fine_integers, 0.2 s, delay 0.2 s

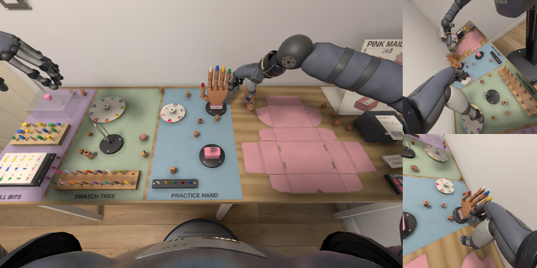R 562 -135 178, 0 0 -100, 75 66 0, 46, tips 15 16 124, 21 77 126, 4 77 126, -13 77 122, -27 79 110. L 440 410 324, 0 0 -100, -9 100 0, 96, tips 15 12 123, 21 -106 124, 4 -106 125, -13 -107 122, -28 -104 102. Base. Head 0 56. Camera 121 0 588, 56 0 -83, 0 -100 0
56212,-13501,17763,-12911,-28628,-60,4558,1508,1634,12442,2117,7683,12558,415,7703,12563,-1287,7727,12197,-2720,7914,10951,43982,41022,32358,1348,-31386,17,9600,1505,1200,12308,2110,-10566,12423,399,-10619,12530,-1253,-10691,12154,-2814,-10436,10222,0,0,0,-17,9781

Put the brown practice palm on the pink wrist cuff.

57532,-14314,17852,-15581,-27287,-48,4495,1518,1633,12449,2113,7764,12558,418,7697,12567,-1290,7729,12194,-2714,7932,10949,43984,41016,32339,1344,-31384,14,9600,1503,1196,12309,2112,-10564,12424,399,-10617,12530,-1257,-10692,12154,-2816,-10435,10223,2,0,0,-15,9776
